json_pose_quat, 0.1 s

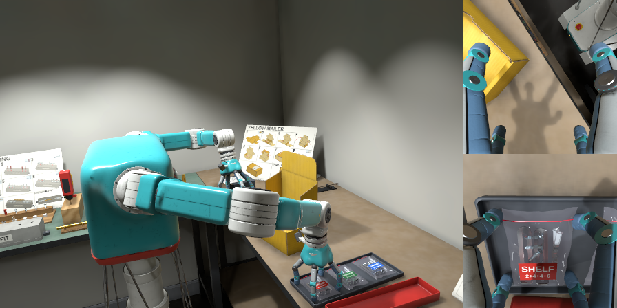R 462 -373 836, 1 0 -100, 77 -64 1, 95, tips 0 -57 123, 51 0 123, 0 51 123, -57 0 123. L 382 89 963, 5 -33 -94, -99 -17 1, 126, tips 0 73 123, 73 0 123, 0 -73 123, -73 0 123. Base. Camera 27 -1158 1461, 26 93 -26, 95 -29 -8
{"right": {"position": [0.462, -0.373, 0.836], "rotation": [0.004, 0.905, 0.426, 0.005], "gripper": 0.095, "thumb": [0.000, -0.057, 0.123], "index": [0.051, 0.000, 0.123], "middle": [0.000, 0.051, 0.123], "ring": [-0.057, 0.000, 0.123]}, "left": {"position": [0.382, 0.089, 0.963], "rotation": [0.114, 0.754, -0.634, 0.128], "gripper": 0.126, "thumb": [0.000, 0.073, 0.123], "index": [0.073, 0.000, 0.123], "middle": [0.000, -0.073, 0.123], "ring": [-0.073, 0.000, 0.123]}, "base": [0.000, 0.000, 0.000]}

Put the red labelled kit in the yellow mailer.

{"right": {"position": [0.461, -0.373, 0.840], "rotation": [0.003, 0.905, 0.426, 0.006], "gripper": 0.071, "thumb": [0.000, -0.021, 0.118], "index": [0.004, 0.000, 0.109], "middle": [0.000, 0.004, 0.108], "ring": [-0.005, 0.000, 0.110]}, "left": {"position": [0.383, 0.088, 0.962]}}
